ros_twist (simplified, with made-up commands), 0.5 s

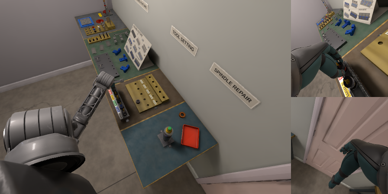R 345 -401 485, 0 0 -100, 100 0 0, 96, tips 15 -12 123, 21 106 124, 4 106 125, -13 107 122. L 247 663 67, 1 0 -100, -16 -99 0, 22, tips 14 -28 125, 24 -64 125, 6 -65 125, -10 -40 66. Base. Head 63 56. Camera 192 63 781, 25 50 -83, 89 -45 0

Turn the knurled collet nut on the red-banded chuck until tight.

right_twist: {linear: {x: 0.000, y: 0.000, z: 0.000}, angular: {x: 0.00, y: 0.00, z: 0.00}}
right_gripper: {position: 0.096}
right_thumb: {thumb_x: 0.000, thumb_y: 0.000, thumb_z: 0.000}
right_index: {index_x: 0.000, index_y: 0.000, index_z: 0.000}
right_middle: {middle_x: 0.000, middle_y: 0.000, middle_z: 0.000}
right_ring: {ring_x: 0.000, ring_y: 0.000, ring_z: 0.000}
left_twist: {linear: {x: -0.001, y: 0.000, z: 0.001}, angular: {x: 0.01, y: 0.01, z: 0.12}}
left_gripper: {position: 0.005}
left_thumb: {thumb_x: 0.000, thumb_y: -0.020, thumb_z: -0.006}
left_index: {index_x: -0.001, index_y: 0.008, index_z: -0.001}
left_middle: {middle_x: 0.000, middle_y: 0.007, middle_z: -0.001}
left_ring: {ring_x: 0.000, ring_y: 0.001, ring_z: -0.006}
cmd_vel: {linear: {x: 0.000, y: 0.000}, angular: {z: 0.000}}
head: {pan: 0.00, tilt: 0.00}
